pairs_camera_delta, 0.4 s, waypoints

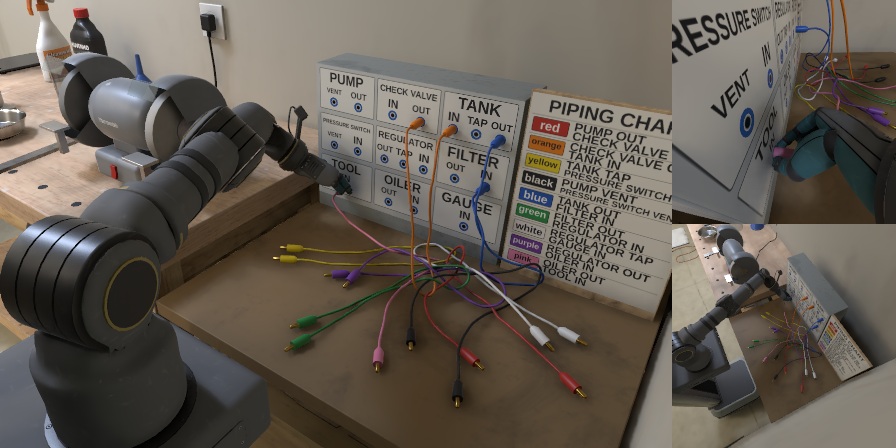R 13 -76 1082, 44 31 84, 67 51 -54, 3, tips 8 31 102, 12 55 107, 6 38 53. Base. Camera 550, -1 -86 -51

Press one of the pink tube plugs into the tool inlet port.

position x=+2 y=+0 z=+0 rotation rx=+0.1 ry=+0.1 rz=-0.1 grip=+27 thumb thumb_x=+8 thumb_y=-26 thumb_z=+2 index index_x=+0 index_y=+5 index_z=-2 middle middle_x=+0 middle_y=-1 middle_z=+8 | base forward=+0 left=+0 turn_left=+0.0
